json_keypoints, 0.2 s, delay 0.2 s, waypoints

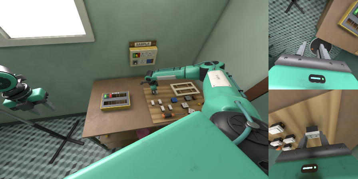R 553 -442 53, -13 -34 -93, 93 -37 0, 43. L 497 277 317, 0 1 -100, -1 -100 -1, 48. Base. Head -24 49. Camera 127 -32 714, 60 -27 -75, -41 -91 0
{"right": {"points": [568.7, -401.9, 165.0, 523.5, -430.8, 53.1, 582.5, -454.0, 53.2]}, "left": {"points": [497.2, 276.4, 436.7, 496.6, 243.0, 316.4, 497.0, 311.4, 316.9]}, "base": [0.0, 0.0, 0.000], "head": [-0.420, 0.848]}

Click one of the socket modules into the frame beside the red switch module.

{"right": {"points": [581.2, -370.3, 146.1, 529.8, -429.0, 51.1, 579.5, -448.5, 51.2]}, "left": {"points": [497.2, 276.8, 437.0, 496.4, 242.7, 316.9, 496.9, 311.1, 317.0]}, "head": [-0.418, 0.849]}
